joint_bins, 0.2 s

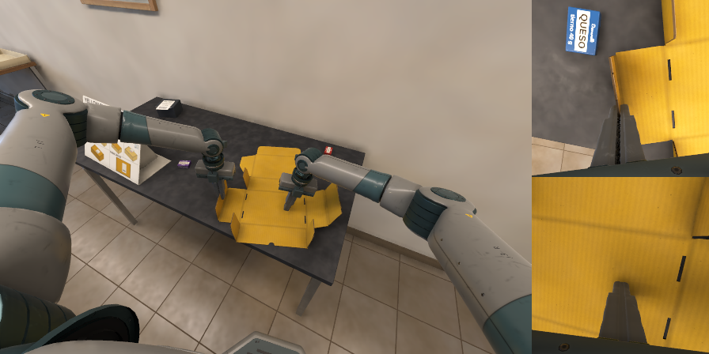R joints 67 8 -88 70 76 -72 52, 636 69 16, -4 20 -98, 16 -97 -20, 0. L joints 90 47 -119 98 85 -62 62, 591 330 59, -1 2 -100, 17 -99 -2, 2. Torso joints 764. Base. Head 15 46. Camera 133 23 710, 67 18 -72, 26 -97 0

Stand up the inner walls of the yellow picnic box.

129 128 127 129 129 128 129 0 138 129 126 134 133 124 130 0 126 128 128 128 128 128
